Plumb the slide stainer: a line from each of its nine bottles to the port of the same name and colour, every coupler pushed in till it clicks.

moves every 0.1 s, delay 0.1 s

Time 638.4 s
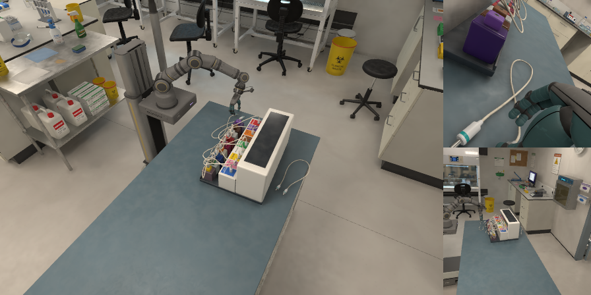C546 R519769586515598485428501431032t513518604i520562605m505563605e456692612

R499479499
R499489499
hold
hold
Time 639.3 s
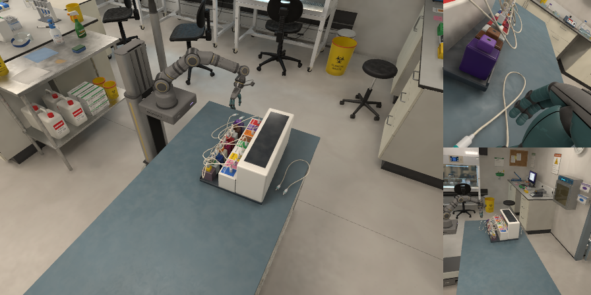C546 R519757586515598485429500430037t513514604i520564605m505564605e454689612

R531491478490466498500
R534490478489463498500
R536487480488461499500e493492502
R536486483487460500500
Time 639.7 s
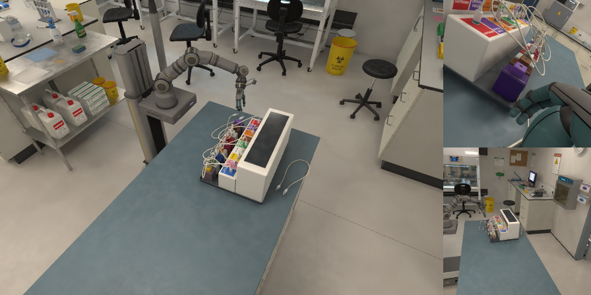C546 R527756580522596482452495412040t513513604i520565605m505565605e453687612

R535486487487460501500
R533486490486460501500
R531486493486461502500
R529487496486461503500
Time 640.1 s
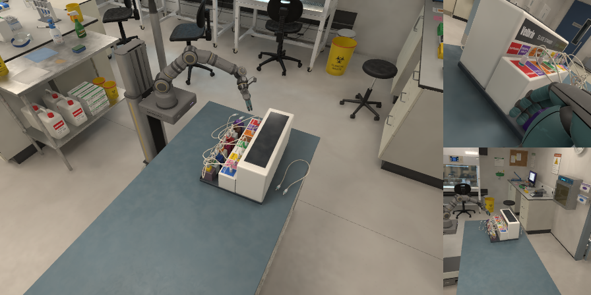C546 R539751575530594481493482402040t513513604i520565605m505565605e451685612

R527488500486461504500
R524490503486461505500
R520491506486461505500
R517493507487462506500
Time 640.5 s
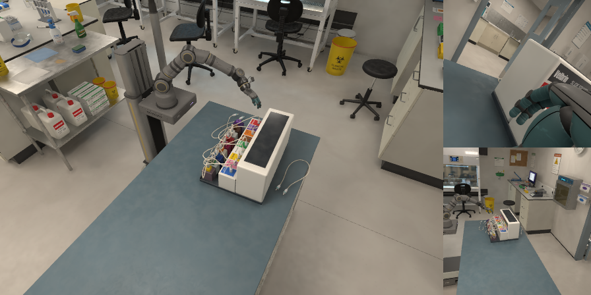C546 R550747574535592480540466415040t513513604i520565605m505565605e449683610

R512496509487462507500
R509498510487462507500
R503501512488462508500
R498503513488461509500
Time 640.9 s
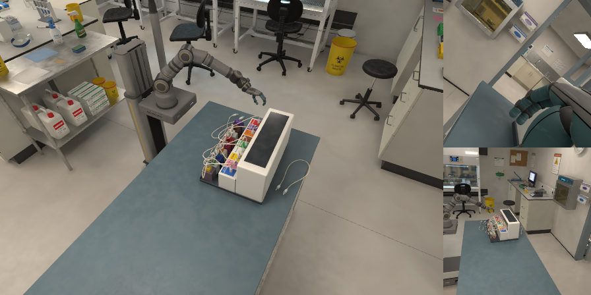C546 R555745577536591482573460445040t513513604i520565605m505565605e446681608

R491506514489461510500
R486508513490461511500
R479511512491462512500e489495483
R473513511492462512500e489495485
